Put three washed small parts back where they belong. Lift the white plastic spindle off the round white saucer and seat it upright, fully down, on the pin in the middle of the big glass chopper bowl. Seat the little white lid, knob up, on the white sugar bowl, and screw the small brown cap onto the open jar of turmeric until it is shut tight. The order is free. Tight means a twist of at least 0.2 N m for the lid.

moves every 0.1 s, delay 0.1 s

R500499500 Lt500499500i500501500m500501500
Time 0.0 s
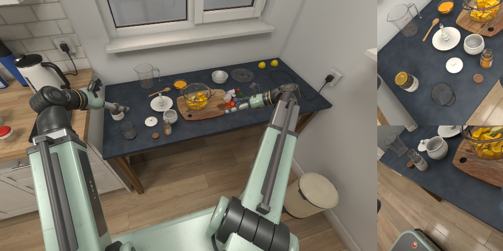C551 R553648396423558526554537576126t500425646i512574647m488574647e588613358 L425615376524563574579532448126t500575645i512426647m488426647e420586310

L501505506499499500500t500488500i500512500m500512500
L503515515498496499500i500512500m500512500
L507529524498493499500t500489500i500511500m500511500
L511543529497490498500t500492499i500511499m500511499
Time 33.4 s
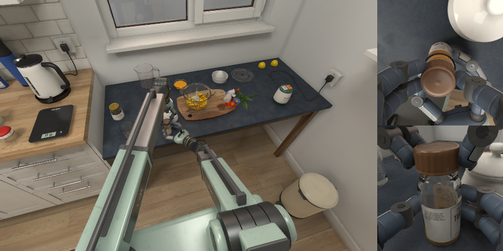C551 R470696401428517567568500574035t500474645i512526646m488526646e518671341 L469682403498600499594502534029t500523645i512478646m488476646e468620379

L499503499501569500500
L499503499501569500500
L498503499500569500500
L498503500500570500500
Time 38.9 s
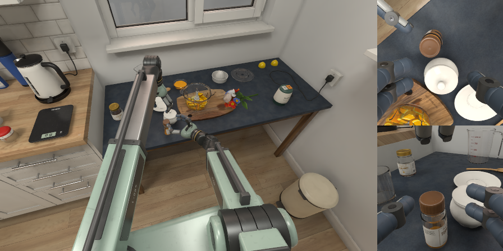C551 R481676397428517567568500573055t500464645i512536646m488535646e527653334 L465658406503600498409503541058t500538645i512463647m488463647e462600382

R541486516500505500500
R540486511500505500500
R533490506499504500500
R520494502
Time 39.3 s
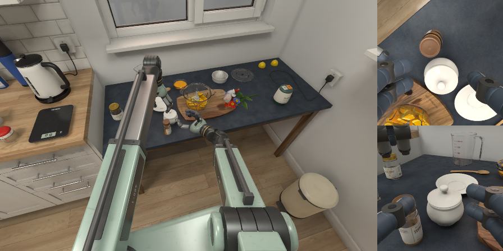C551 R494672402431517571572500570055t500464645i512536646m488535646e535650336 L465658406503600498409503541058t500538645i512463647m488463647e462600382

hold
hold
hold
hold
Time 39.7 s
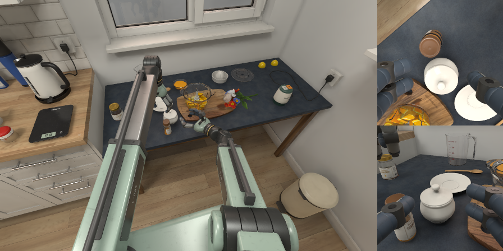C551 R498671402432517572573500569055t500464645i512536646m488535646e538649336 L465658406503600498409503541058t500538645i512463647m488463647e462600382

hold
hold
hold
hold
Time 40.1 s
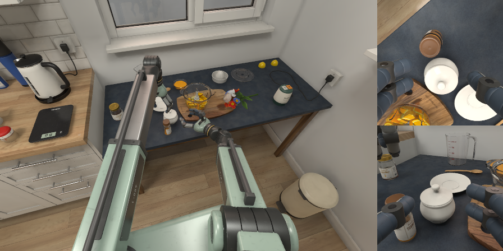C551 R498671402432517572573500569055t500464645i512536646m488535646e538649336 L465658406503600498409503541058t500538645i512463647m488463647e462600382

hold
hold
hold
hold
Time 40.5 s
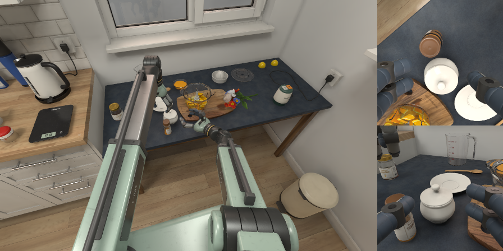C551 R498671402432517572573500569055t500464645i512536646m488535646e538649336 L465658406503600498409503541058t500538645i512463647m488463647e462600382

done
